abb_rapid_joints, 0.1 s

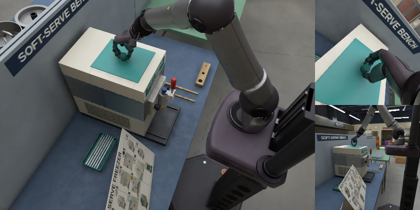R joints -16 38 -38 99 -103 -32 102, 613 -64 454, 1 0 -100, 99 12 1, 20, tips 16 29 124, 25 64 125, 6 63 125, -10 42 56, -22 42 51. Torso joints 900. Base. Camera 171 535 1188, 22 -50 -83, -89 -46 4
MoveAbsJ [-16.2,37.7,-38.1,99.4,-103.0,-32.1,102.0], vmax, fine, tool0;
g_MoveTo 19.6;
Set_thumb [15.6,28.8,124.2];
Set_index [24.6,64.2,125.2];
Set_middle [6.4,62.6,125.3];
Set_ring [-10.4,42.4,56.2];
Set_little [-21.8,41.6,50.9];
Set_torso [899.7];
Set_base [0.0,0.0,0.0];

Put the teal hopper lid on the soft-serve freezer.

MoveAbsJ [-15.8,37.6,-37.7,99.6,-102.4,-32.2,101.3], vmax, fine, tool0;
g_MoveTo 6.8;
Set_thumb [15.6,27.8,124.2];
Set_index [24.6,65.2,125.2];
Set_middle [6.4,63.6,125.3];
Set_ring [-10.6,42.5,56.1];
Set_little [-21.1,40.8,51.6];
Set_base [0.0,-0.1,0.0];
